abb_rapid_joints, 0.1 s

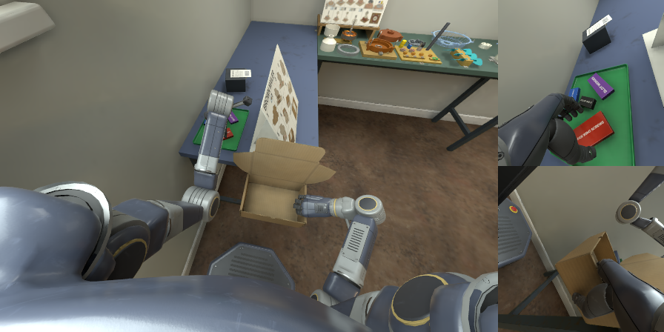R joints 39 -4 -17 100 49 -103 -127, 356 -147 705, 39 23 -89, -28 95 12, 2, tips 19 40 122, 23 58 126, 4 55 127, -13 52 122, -25 52 109. L joints -7 37 4 83 -25 -89 33, 595 237 835, 0 0 -100, -81 -59 -1, 66, tips 15 -6 125, 21 -87 126, 4 -87 125, -12 -85 122, -28 -88 109. Torso joints 509. Base. Head 12 57. Camera 101 14 1357, 53 11 -84, 20 -98 0
T_ROB_R: MoveAbsJ [38.7,-4.2,-17.1,100.0,49.5,-102.5,-127.3], vmax, fine, tool0;
T_ROB_R: g_MoveTo 1.9;
T_ROB_R: Set_thumb [18.9,39.6,122.1];
T_ROB_R: Set_index [23.2,58.2,126.5];
T_ROB_R: Set_middle [3.5,54.9,126.7];
T_ROB_R: Set_ring [-12.7,52.0,122.3];
T_ROB_R: Set_little [-24.9,52.1,108.7];
T_ROB_L: MoveAbsJ [-6.7,36.5,3.8,83.3,-24.9,-89.0,32.8], vmax, fine, tool0;
T_ROB_L: g_MoveTo 66.1;
T_ROB_L: Set_thumb [14.8,-6.3,124.7];
T_ROB_L: Set_index [21.3,-87.5,125.7];
T_ROB_L: Set_middle [3.7,-87.5,125.4];
T_ROB_L: Set_ring [-12.2,-85.1,122.1];
T_ROB_L: Set_little [-27.8,-87.7,109.5];
Set_torso [509.2];
Set_base [0.0,0.0,0.0];
Set_head [11.6,57.3];

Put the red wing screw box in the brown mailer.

T_ROB_R: MoveAbsJ [38.8,-4.2,-17.0,100.0,49.6,-102.6,-127.4], vmax, fine, tool0;
T_ROB_R: g_MoveTo 0.0;
T_ROB_R: Set_thumb [13.0,70.7,105.1];
T_ROB_R: Set_index [20.0,38.5,117.5];
T_ROB_R: Set_middle [4.3,46.4,122.6];
T_ROB_R: Set_ring [-11.3,44.3,118.4];
T_ROB_R: Set_little [-23.7,52.6,108.2];
T_ROB_L: MoveAbsJ [-6.7,36.4,3.9,82.8,-25.0,-88.5,33.2], vmax, fine, tool0;
T_ROB_L: g_MoveTo 67.3;
T_ROB_L: Set_thumb [14.9,-5.6,124.7];
T_ROB_L: Set_index [21.3,-88.2,125.6];
T_ROB_L: Set_middle [3.8,-87.9,125.4];
T_ROB_L: Set_ring [-12.1,-88.1,121.6];
T_ROB_L: Set_little [-27.4,-89.6,109.5];
